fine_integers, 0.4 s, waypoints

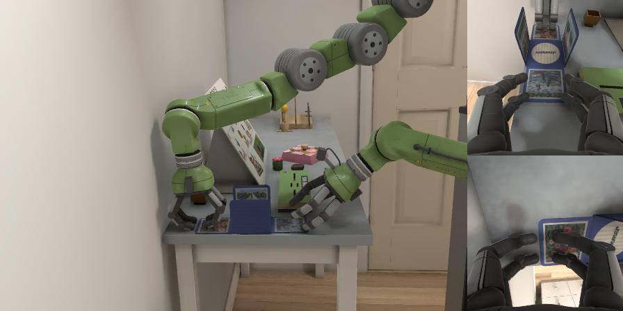R 645 -144 -1, -9 4 -100, -92 39 10, 20, tips 18 -18 130, 18 18 130, -18 18 131, -18 -18 130. L 436 -55 29, 71 -30 -63, -39 -92 0, 55, tips 18 36 147, 18 -36 147, -18 -36 147, -18 36 146. Base. Camera 880 860 457, -29 -92 -27, -95 32 -5
64514,-14360,-145,17070,-25751,-1290,1997,1833,-1811,12986,1842,1786,13045,-1842,1774,13065,-1842,-1752,13019,43570,-5513,2871,26377,-5368,12551,5528,1842,3552,14684,1842,-3577,14657,-1842,-3565,14666,-1842,3611,14638,0,0,0

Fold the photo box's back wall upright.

63597,-13987,-438,17064,-25729,-1298,2050,1831,-1838,13088,1842,1697,13006,-1842,1792,13076,-1842,-1783,13105,43544,-5456,2520,26414,-5344,12464,5531,1842,3570,14685,1842,-3612,14661,-1842,-3665,14642,-1842,3603,14683,17,-14,-1
